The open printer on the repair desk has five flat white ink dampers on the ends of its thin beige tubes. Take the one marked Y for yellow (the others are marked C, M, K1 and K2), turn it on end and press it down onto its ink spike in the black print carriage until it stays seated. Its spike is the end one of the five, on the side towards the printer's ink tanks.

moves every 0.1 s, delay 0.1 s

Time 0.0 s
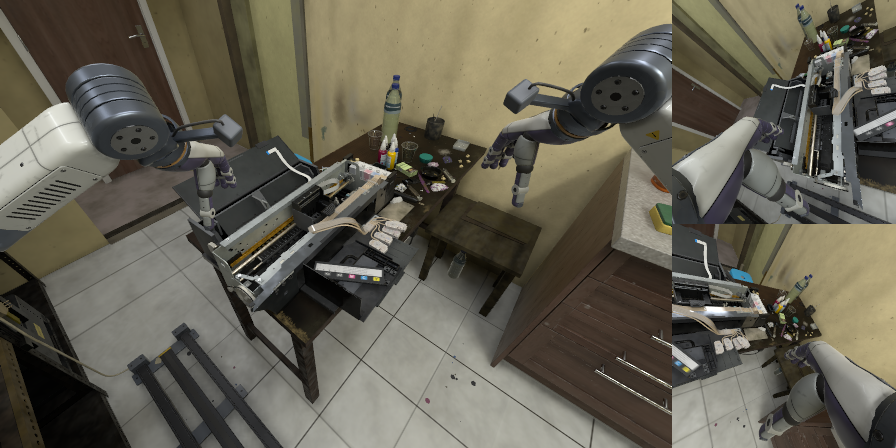C542 R576569355500600500500500600096t515488623i521606624m504606625r487607622l472604602e627566284 L449577350500600500499500400096t515512623i521394624m504394625r487393622l472396602e382564291

hold
R500497500 L500497500
R500490500e500491500 L500490500e500491500
R500482500e500481500 L500482500e500481500
R500476500e500476500 L500476500e500476500
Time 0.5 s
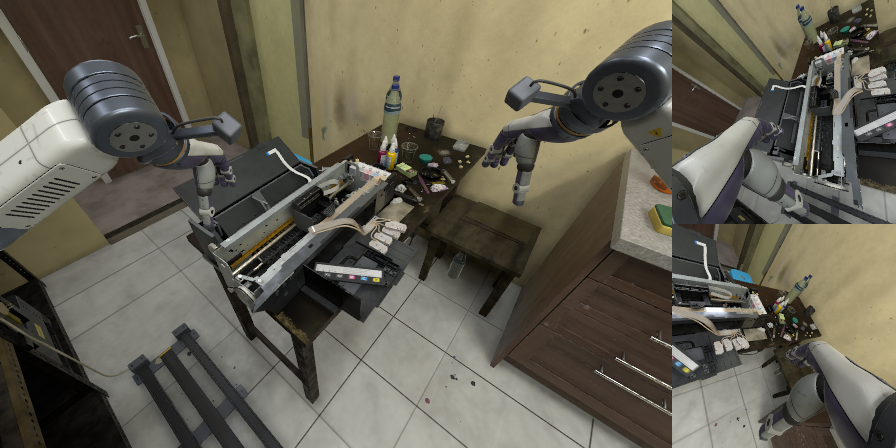C542 R576569355500600500500500600096t515488623i521606624m504606625r487607622l472604602e627566284 L449576349500600500499500400096t515512623i521394624m504394625r487393622l472396602e382564291

R500476499e500477500 L500476499e500477500
R500479500e500478499 L500480500e500478499
R500488500e501486499 L500488500e500486499
hold
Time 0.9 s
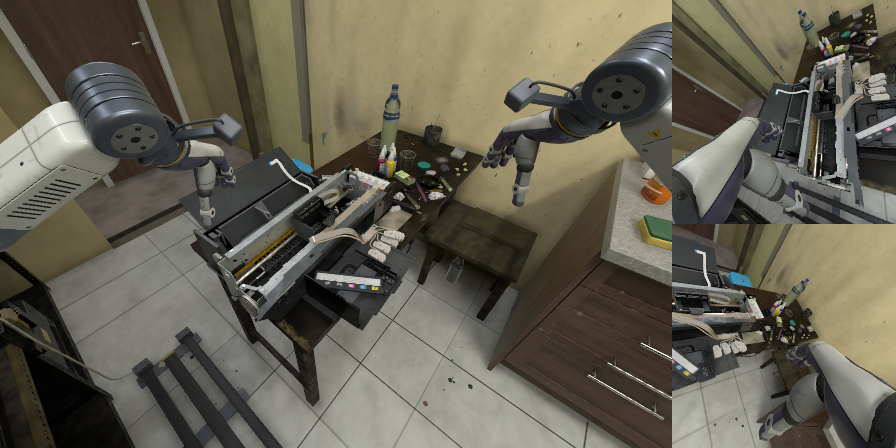C542 R576569355500600500500500600096t515488623i521606624m504606625r487607622l472604602e627566284 L449577350500600500499500400096t515512623i521394624m504394625r487393622l472396602e382564291

L500500500
hold
hold
hold
B500501499
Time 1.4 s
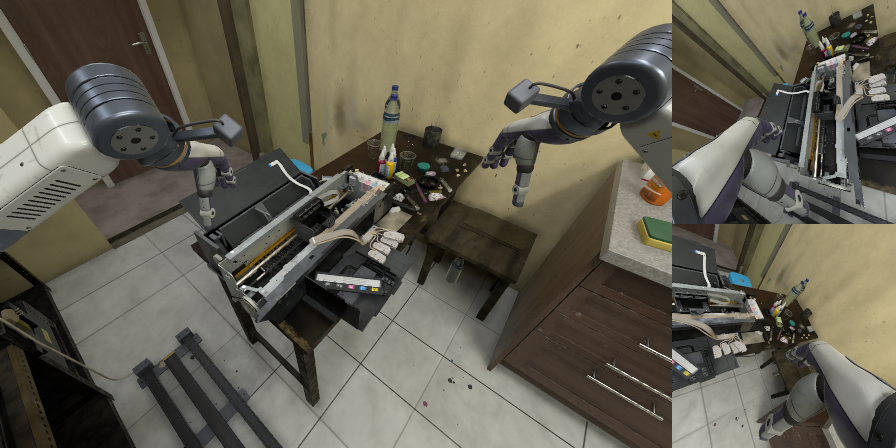C542 R576569355500600500500500600096t515488623i521606624m504606625r487607622l472604602e627566284 L449576349500600500499500400096t515512623i521394624m504394625r487393622l472396602e382564291

B503504496
B509510489
R499501502 B515518481
B521526473
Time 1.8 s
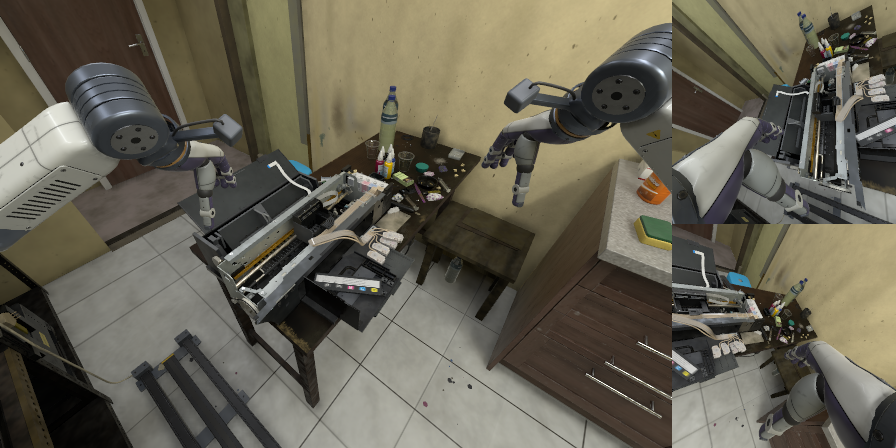C542 R576569356500600501500499600096t515488623i521606624m504606625r487607622l472604602e626566284 L449576350500600500499500400096t515512623i521394624m504394625r487393622l472396602e381564292

B526533467
B530540461
B532546456
B533551452
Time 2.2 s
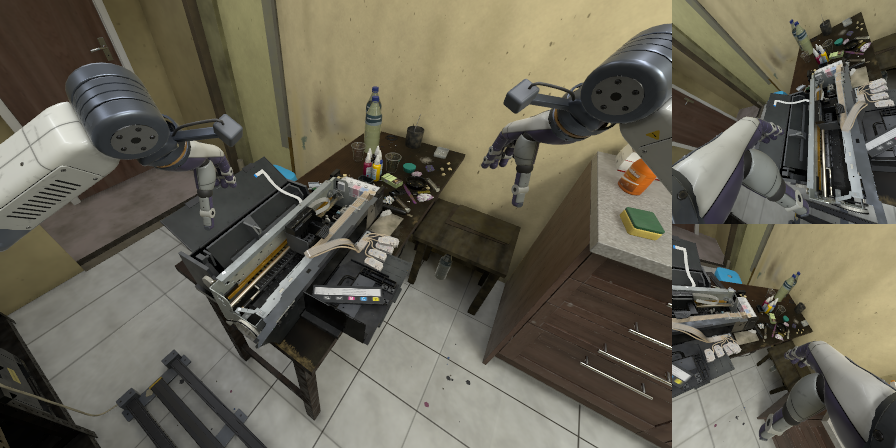C542 R576569355500600500500500600096t515488623i521606624m504606625r487607622l472604602e625566283 L449576350500600500499500400096t515512623i521394624m504394625r487393622l472396602e380564295

B533555450
B533559448
B531560447
B528562446
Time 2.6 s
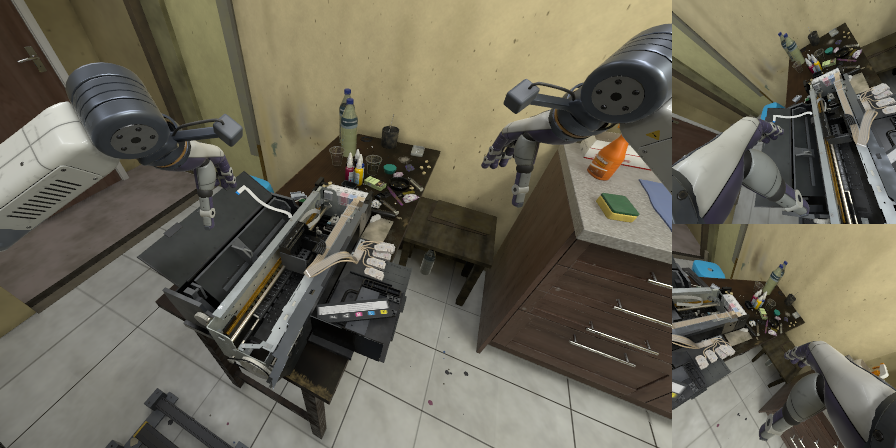C542 R576569355500600500500500600096t515488623i521606624m504606625r487607622l472604602e625566283 L449576350500600500499500400096t515512623i521394624m504394625r487393622l472396602e380564295

B525561448
B521557452
B517554456
B514549460
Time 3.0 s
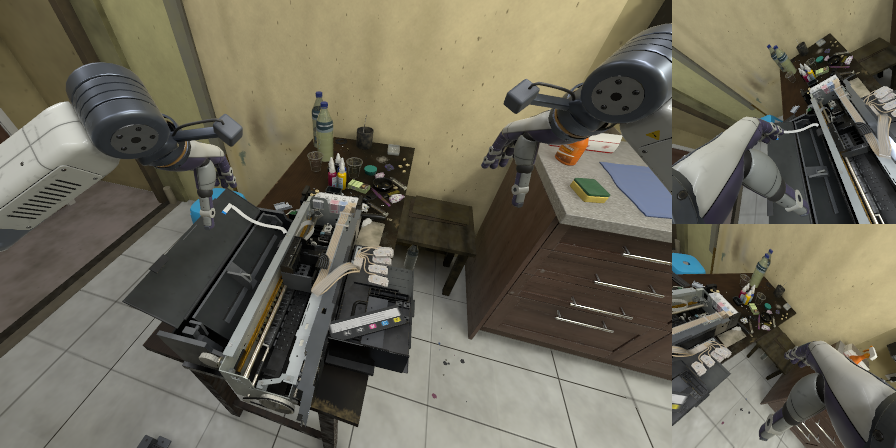C542 R576569355501600500500500600096t515488623i521606624m504606625r487607622l472604602e625566282 L449577349500600500499500400096t515512623i521394624m504394625r487393622l472396602e380564294

B510542465
B507533472
B505526478
B503517486
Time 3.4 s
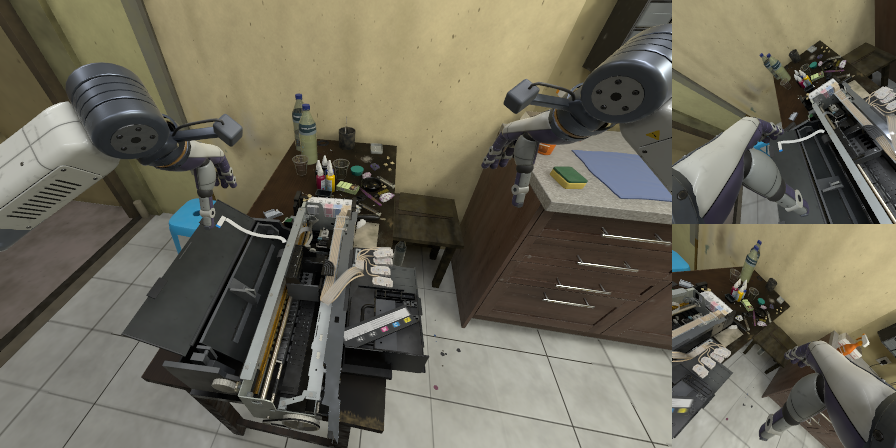C542 R576569355501600500500500600096t515488623i521606624m504606625r487607622l472604602e628566284 L450577350500600500499500400096t515512623i521394624m504394625r487393622l472396602e382564291

B501508494
hold
hold
hold
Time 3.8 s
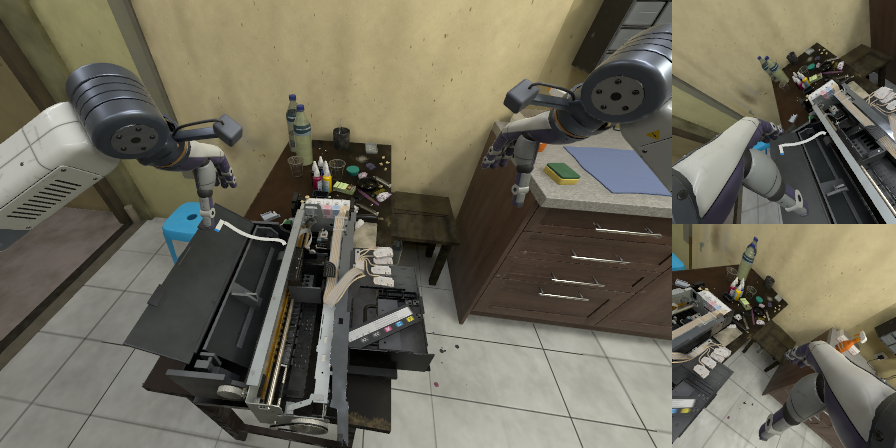C542 R576569355501600500501500600096t515488623i521606624m504606625r487607622l472604602e627566284 L449576350500600500499500400096t515512623i521394624m504394625r487393622l472396602e382564291

hold
hold
hold
hold
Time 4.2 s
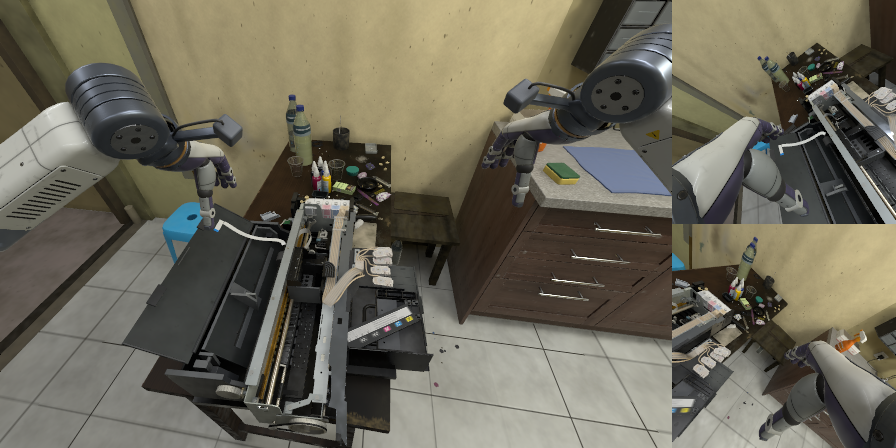C542 R576569355500600500500500600096t515488623i521606624m504606625r487607622l472604602e627566284 L449576349500600500499500400096t515512623i521394624m504394625r487393622l472396602e382564291

hold
hold
hold
hold
Ri499500500m500496500
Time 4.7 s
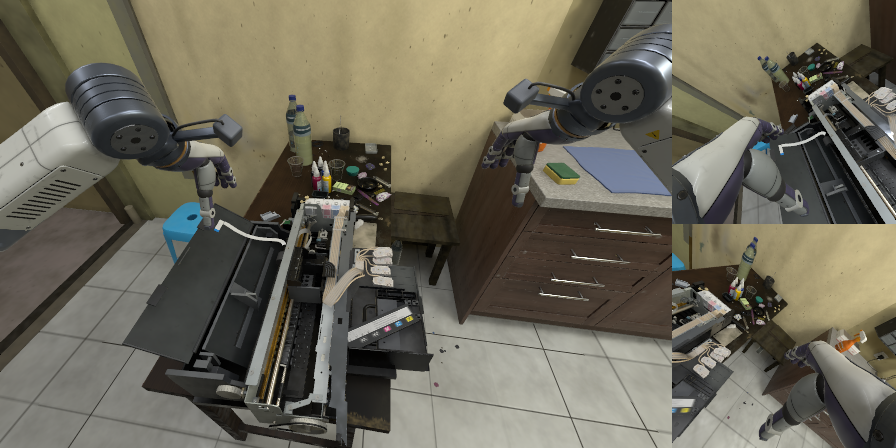C542 R576569355500600500500500600096t515488623i521606624m504606625r487607622l472604602e627566284 L449576349500600500499500400096t515512623i521394624m504394625r487393622l472396602e382564291

Ri497500500m500476497r500484501l500495502
Ri496500500m501449480r500456492l502471507
Ri495500500m502445456r502438465l506442491
Rm502465456r503452448l507441463
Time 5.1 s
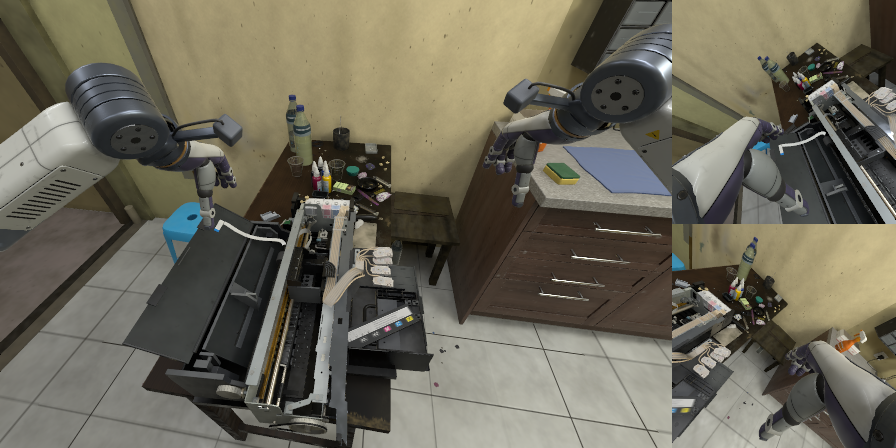C542 R576569355500600500500500600083t515488623i518605624m505567615r487575619l473586608e627566284 L449576350500600500499500400096t515512623i521394624m504394625r487393622l472396602e382564291

Rm501487473r503478457l505466455
Rl501493468
Rm500499495l500501487
Rr500500496l501500495
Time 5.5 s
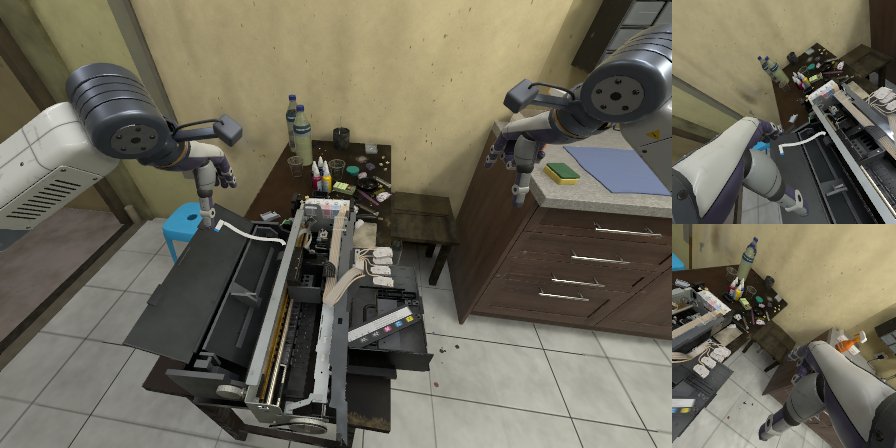C542 R576569355500600500500500600072t515488623i515605624m506544578r491540570l478539563e627566284 L449576350500600500499500400096t515512623i521394624m504394625r487393622l472396602e382564291

Rl500500497
Li499500500m500507500r500502500
Rl500500499 Li497500500m500533494r500520501l501508504
Li495500500m501556473r501552487l503537506
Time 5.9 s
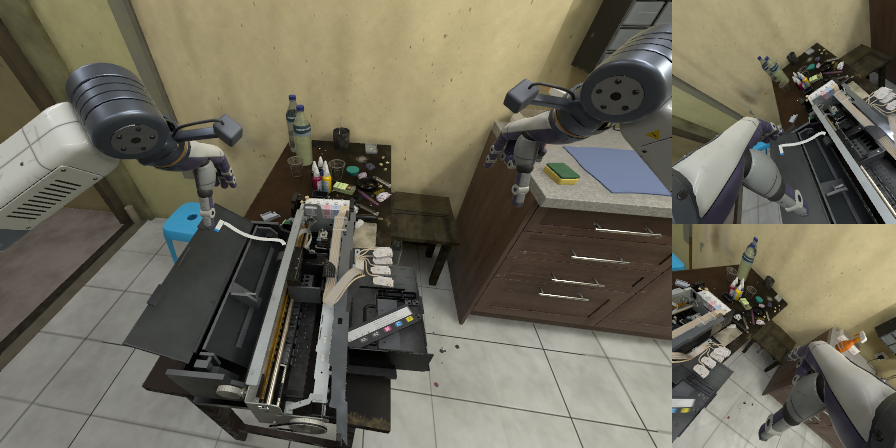C542 R576569355500600500500500600072t515488623i515605624m506544575r490540567l479539560e627566284 L449576350500600500499500400096t515512623i520394624m504405625r488398622l472397603e382564291

Li495500500m502551457r502563458l507561486
Lm502529460r502543447l506555457
Lr502515460l505527453
Lm500503491r501501486
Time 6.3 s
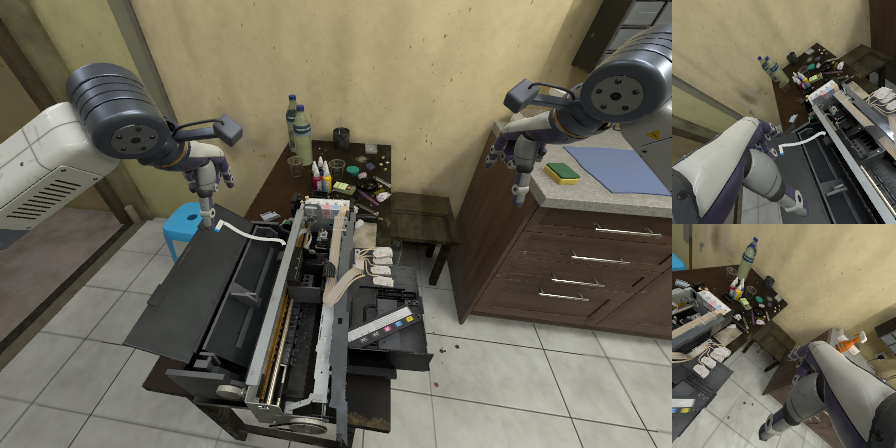C542 R576569355500600500500500600072t515488623i515605624m506544575r491540567l479539559e627566284 L449576349500600500499500400072t515512623i515395624m506456580r490460572l479462570e382564291

Lm500500494r500500498l500499493
Lm500500496r500500498l500500498
Lr500499497l500500498
Lr500500498l500500498
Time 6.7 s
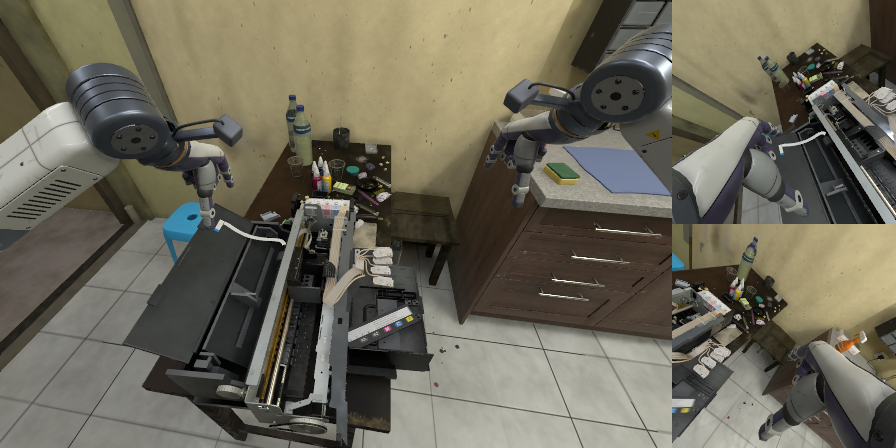C542 R576569355500600500500500600072t515488623i515605624m506544575r491540567l479539559e627566284 L449576350500600500499500400072t515512623i515395624m506457574r490460568l479461561e382564291

Lr500500498
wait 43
R498504501500502500500t500503501i500497501 L500501500t500497501i500503501
R496508502500505500500t500504501i500496501 L501503500500501500500t500495501i500505501
R492516503500509500500t500504501i500492502m500500499r500500499 L501505499i500504501
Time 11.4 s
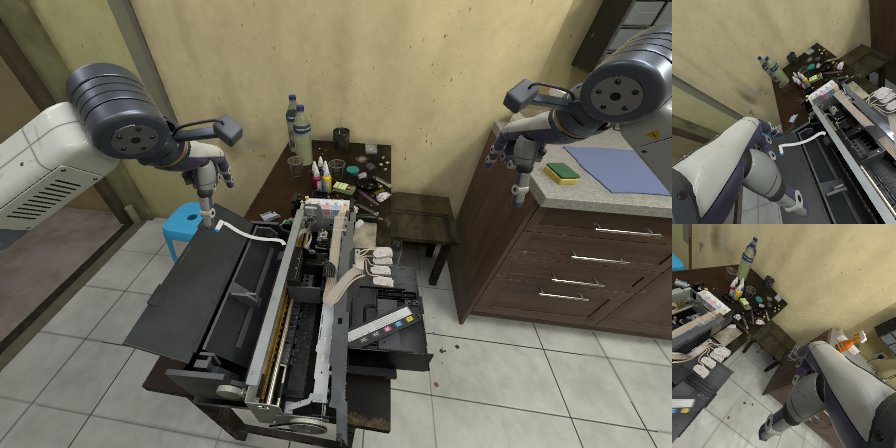C542 R575570356500600500502500600070t515489623i515604624m506544575r491540567l479539559e626566284 L449577350500600500499500400070t515511623i515396624m506457574r490460566l479461560e381564291

R490522504500512500500t500503501i500497501m500499500 L502506499500502500500t500495501i500509502
R487528505500515500500t500502500 L502508499500503500500t500488503i500516503m500500497r500500497l500499498
R485531506500517500500t500503500i500499500 L503510499500503500500t500497501i500503501m500499500r499500500l501500500
R483534506500519500500t500506501i500494501m500500499 L503511499500503500500t500492501i500505501m500500499r500500499l500500499
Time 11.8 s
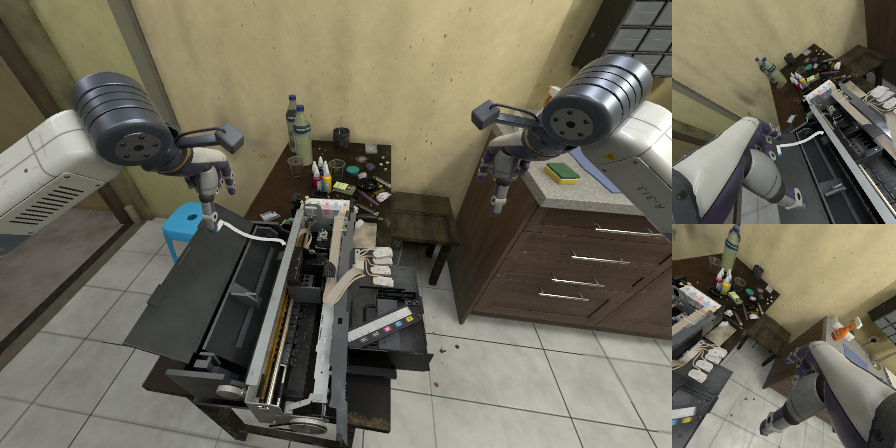C542 R571579357500600500520500598063t515493624i515600625m506543574r491540566l479539559e623570288 L450579349500600500496500400054t515502626i515409627m506457573r490460565l478461559e381566290

R483534507500519500500t500503500i500497500m500501500e487504514 L503510499500503500500t500503498i500496498m500500502r500500502l500500501
R484534507500519500500t500508501i500494501m500501499e488497514 L503510499500503500500t500502498
R484534507500519500500t500502499i500500499m500500501e486494516 L503510499500503500500t500501499m500500501r500500501
R484534506500519500500t500506501i500494501m500500499e484495517 L503510499500504500500t500497500i500502500
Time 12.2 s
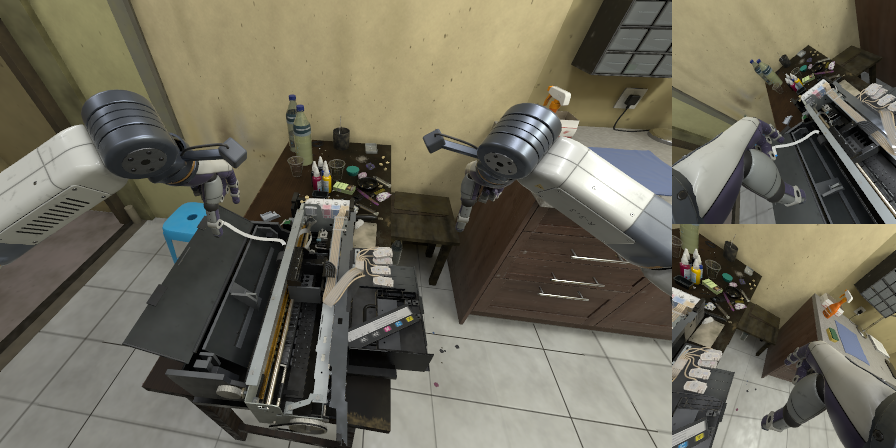C542 R565591360500600500542500591056t515498625i515595626m506544574r491540566l479539559e619571292 L451583349500600500492500400054t515501625i515408626m506457574r490460566l478461559e381567289

R484533506500520500500t500500499i500500499m500500501e483494518 L503510499t500495500i500505500
R484533506500520500500t500505500i500495500m500500499e480495519 L502511499500503500500
R484533506500519500500t500500499i500500499m500500501e477495520 L502510499500503499500t500496500i500504500
R484534506500519500500t500507500i500494500m500500499e475495520 L502510499500504499500t500496500i500504500
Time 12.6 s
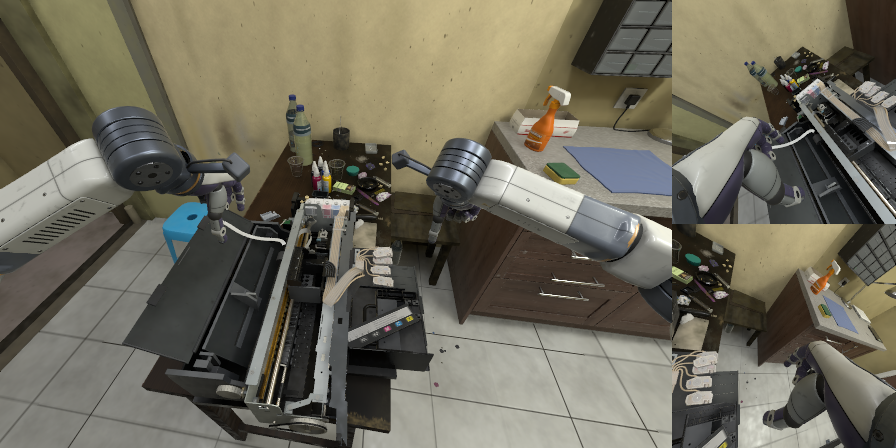C542 R558606362500600500567500574048t516503625i515590626m506544574r491540566l479539559e610569301 L453588348500600500487500401048t516497624i515411625m506456574r490460566l478461559e380569288

R484534506500519500500t499500500i500501500m500500501e475495519 L503510498500503500500t500495500i500505500
R484533507500519500500i500501500e472496519 L503510499500503500500i500504500
R484532507500519500500t500498500i500501500e471496518 L504510499500503500500t500496500i500505500
R484532506500519500500e468497518 L503510499500503500500t500496500
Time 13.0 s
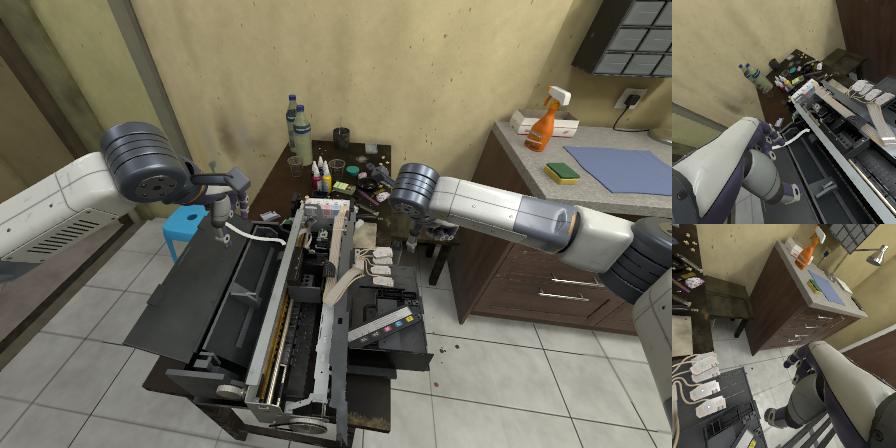C542 R552619365500600500583500556046t515505625i515590626m506544574r491540566l479539559e602568307 L454591348500600500483500401041t516493624i515416625m506456574r490460566l478461559e380571287

R485531506501519500500e468499516 L503511499500503500500i500505500
R486529506501519500500e469503513 L503510499500503500500t500496500i500504500
R486529506500519500500e467504512 L503510499500504500500t500496500i500505500
R486529505500518500500e468509509 L503510498500504500500
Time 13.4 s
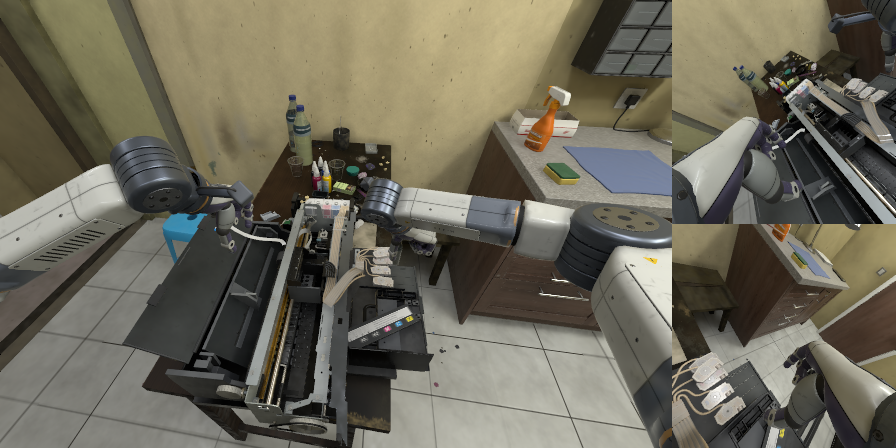C542 R545633367500600501596500529047t515504625i515589626m506544575r491540566l479539559e586568314 L455596347500600500479500402034t515488624i515422626m506456574r490460566l478461559e379573286

R486527505500518500500e467516507 L503510499500503500500t500496500i500505500
R486528505500519500500 L503510499500503500500t500496500
R487528505500519500500 L503510499500503500500t500491500i500505500
R488524505501517500500 L502509499500503499500t500492499i500509498m500500499r500500499l501500499
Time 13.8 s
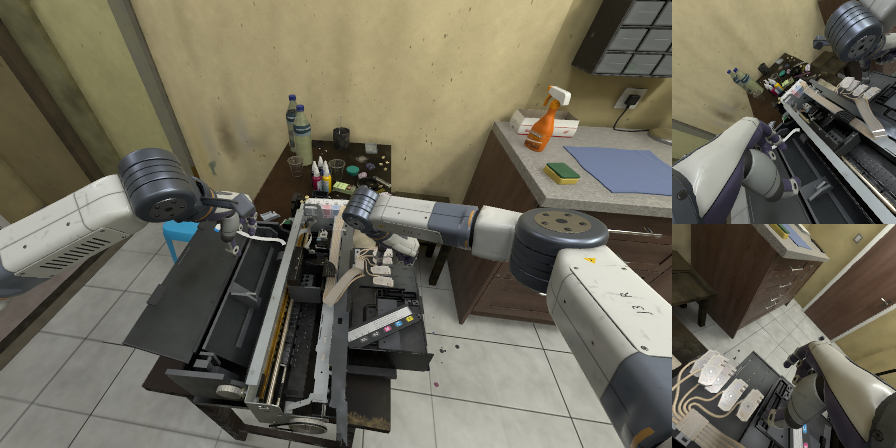C542 R539644370500600500600500503047t515504625i515589626m506544575r491540566l479539559e572575316 L456600347500600500474500403027t515483624i515427626m506456574r490460566l478461559e379574285

R489521504501514500500 L502508499t500497500i500503500m500500499r500500499l501500500
R492515503500510500500 L501505499500502500500t500495499i500506499
R495510502500507501500 L501503499t501484496i502515496m500500498r500499498l500500498
R498505501 Lt500496499i500503499m500500501r500500501l500501500
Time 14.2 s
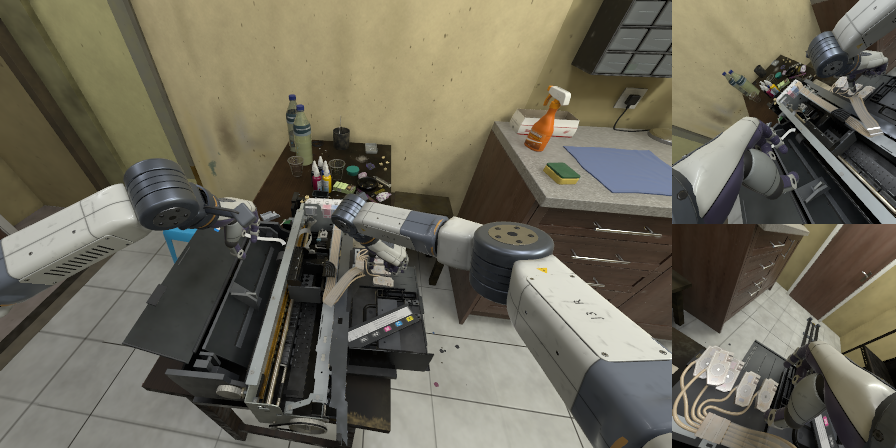C542 R536652371500600500599500485047t515504625i515589626m506544575r491540566l479539559e562579316 L457603347500600500471500404016t516476624i516433625m506457573r490460566l479461559e379575284

L501501500t499503501i499494501r500500501l500500501
hold
hold
hold
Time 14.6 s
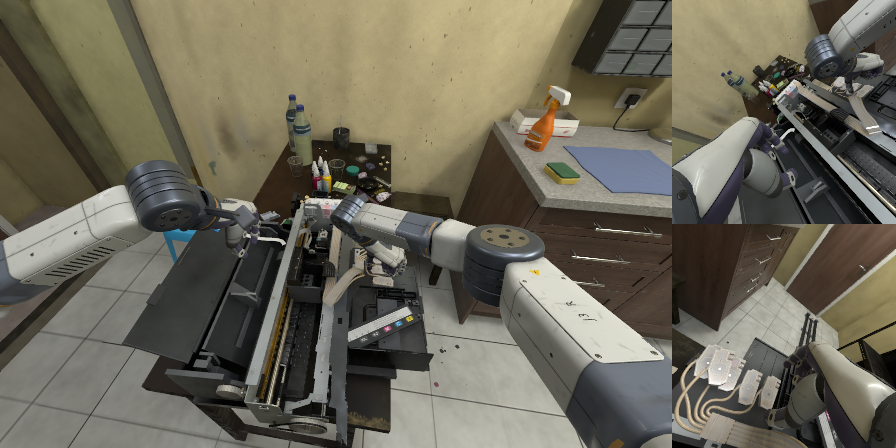C542 R535653371499600501598501483047t515504625i515589626m506544575r491540566l479539559e562580316 L457603346500600500471499404015t515474624i515432625m506457574r490460566l479461560e379575284

R500504500
R500509499
R500515497500499499500
R500519497
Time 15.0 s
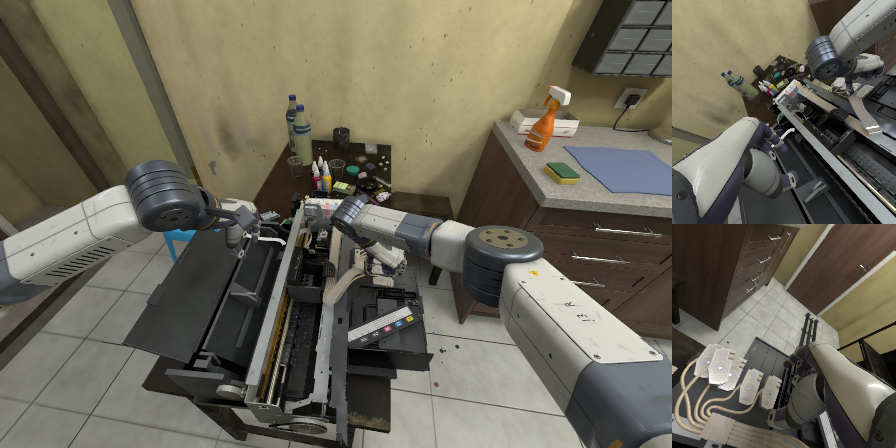C542 R535655371500600501599500483047t515504625i515589626m506544575r491540566l479539559e561581316 L457603347500600499471499404017t515476624i515431625m506457574r490460566l479461560e379575284

R500520497
R500518499
R501515500
R500512500
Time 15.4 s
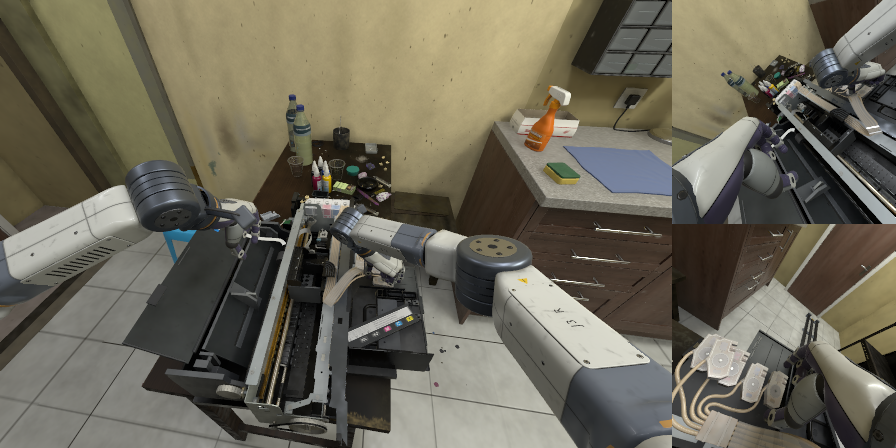C542 R535662370500600501599500484047t515504625i515589626m506544575r491540566l479539559e559584315 L457603346500600499471499404017t515476624i515431625m506457574r490460566l479461560e379575284

R500507500
R500505500
hold
hold
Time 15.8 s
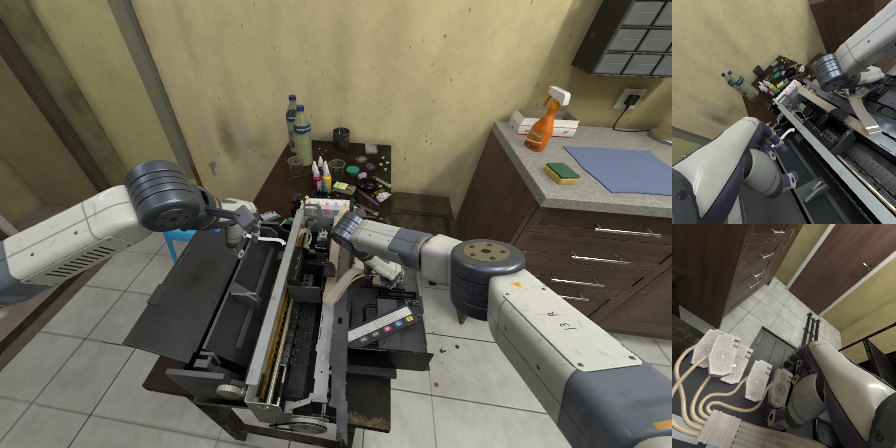C542 R535665371500600501599500484047t515505625i515589626m506544575r491540566l479539559e558586315 L457603347500600500471500404017t515476624i515431625m506457574r490460566l479461560e379575285

hold
R500502499
R500500499t500505500i499496500
R500499500t500511500i500490500
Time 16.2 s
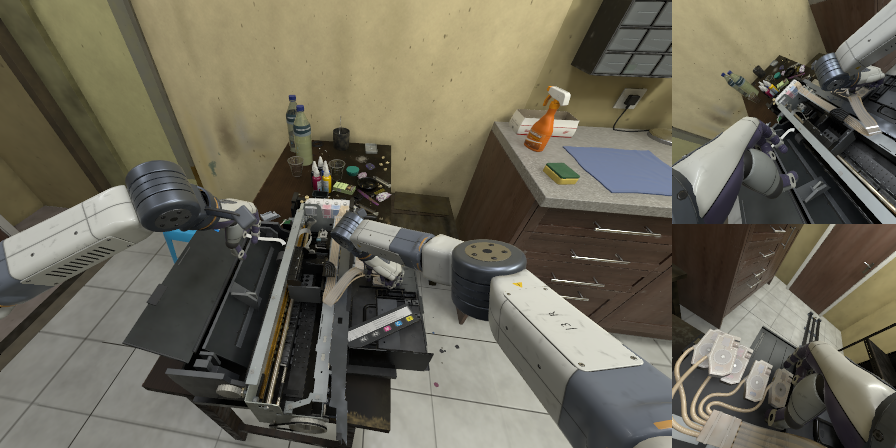C542 R535664370499600501599501484047t515505625i515589626m506544575r491540566l479539559e558586314 L457603347500600500471500404017t515476624i515431625m506457574r490460566l479461560e379575285

Ri500490500
Rt500501500i500499500m500500499
Rt500505500i500495500
Rt500513499i501487499m500500497r500500497l500500498
